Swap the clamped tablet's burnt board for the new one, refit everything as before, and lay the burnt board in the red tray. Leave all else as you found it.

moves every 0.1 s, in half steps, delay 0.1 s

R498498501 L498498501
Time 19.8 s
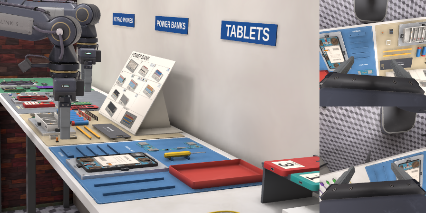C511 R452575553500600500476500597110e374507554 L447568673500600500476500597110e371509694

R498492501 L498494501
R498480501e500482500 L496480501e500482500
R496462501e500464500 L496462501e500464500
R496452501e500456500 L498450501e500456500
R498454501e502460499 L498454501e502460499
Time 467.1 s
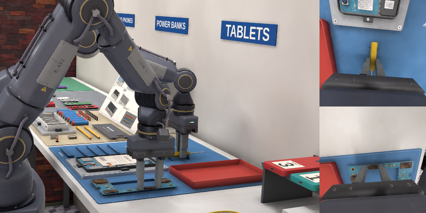C511 R502612569500600500409500458036e467500523 L524612644500600500458500591015e450527642

L498500501
hold
hold
R498500501500500500464 L498500501502500499521
hold
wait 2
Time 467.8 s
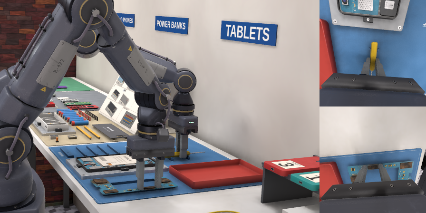C511 R502612569500600500409500458030e467500523 L524612644500600500458500591015e450527642

hold
hold
hold
hold
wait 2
R497494499 L497472499
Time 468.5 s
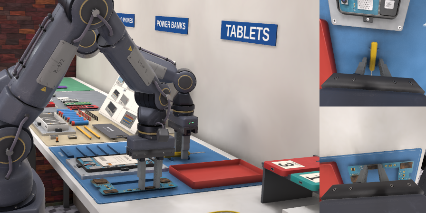C511 R502612569500600500409500458029e467500523 L524613645501600501458500591036e450527642

R498484501 L496444501
R503460503 L486422507500498500500
R511444507 L469410516500494500500
R537456518 L446418528500488500500
R565478531 L431434538498482501500
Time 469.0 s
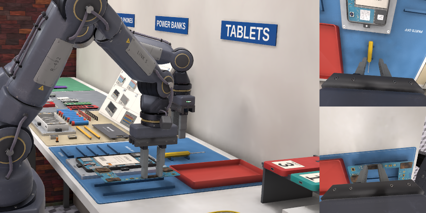C511 R506603570500600500409500458029e465499522 L518593648501600501454500589036e441516643

R584494542e551530547 L423448545498480501500
R592498547 L415454548501480502500
R594498546 L415456546501480502500
R595500544 L417456546500480500500
R596500546 L420458544500480500500
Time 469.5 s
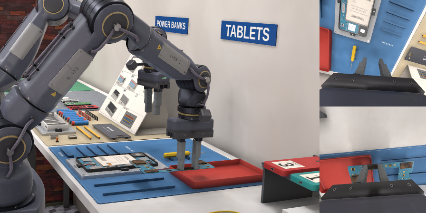C511 R531602582499600499409499458029e480510534 L496580661501600500438500578036e420502649

R596500548 L427462540501482502500
R594498546 L448472528501488502500
R588502542 L468482516500492500500
R569518532 L484492508
R546536521
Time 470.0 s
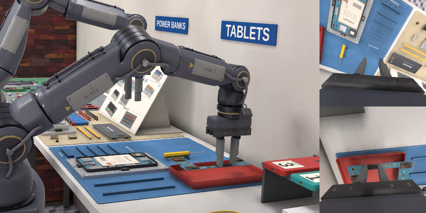C511 R556604594499600499409499458029e493530549 L484574668501600500429500571036e409497650

R521542509
R505540502
R499526498
R497512499
R497504499
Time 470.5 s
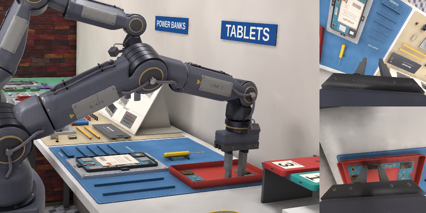C511 R559613595500600500409500458029e496535552 L484574668501600500430500571036e409497650

hold
hold
hold
R497500499500500500511
hold
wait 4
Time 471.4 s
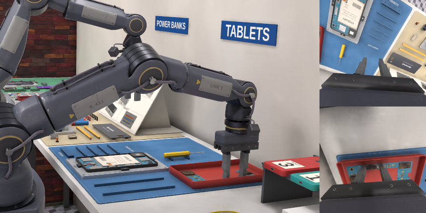C511 R558613595500600500409500458040e496535552 L484574668501600500430500571036e409497650

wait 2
R499476498
R497450497
R490424489500502500500
R481412477500506500500
R470416458500512500500
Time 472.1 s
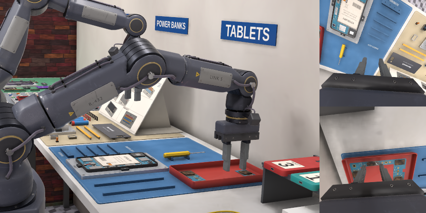C511 R557601594500600500409500459040e493528549 L484574668501600500430500571036e409497650

R460432442500516500500
R452442433500520500500
R448450429500522500500
R448454428498520501500
R448454428499520503500
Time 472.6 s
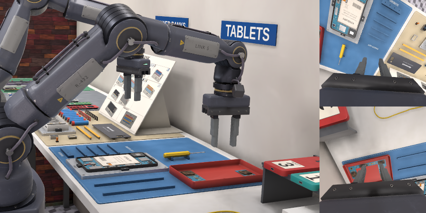C511 R546584577501600500403500476040e479509533 L484574668501600500430500571036e409497650

R452458433501520502500
R456462439500518500500
R467472457500512500500
R480482473498508501500
R490492489
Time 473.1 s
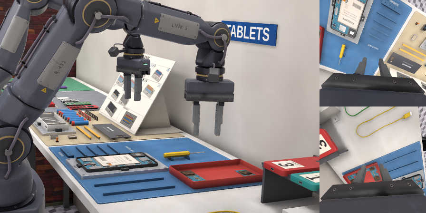C511 R535575562500600500400500491040e468501522 L484574668501600500430500571036e409497650

hold
R497498499 L497498499
hold
hold
hold
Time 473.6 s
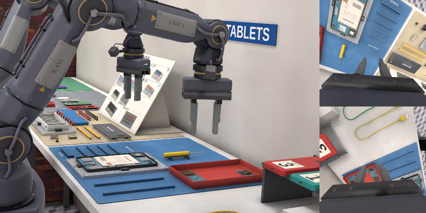C511 R534574561500600499400500492040e468500522 L484574667501600500430500571036e409497650

hold
hold
hold
hold
hold
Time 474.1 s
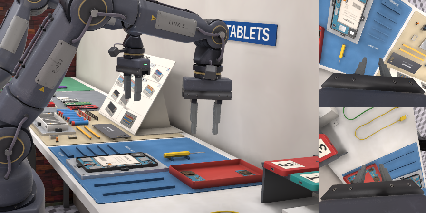C511 R534574561500600499400500492040e468500522 L484574667501600500430500571036e409497650

done
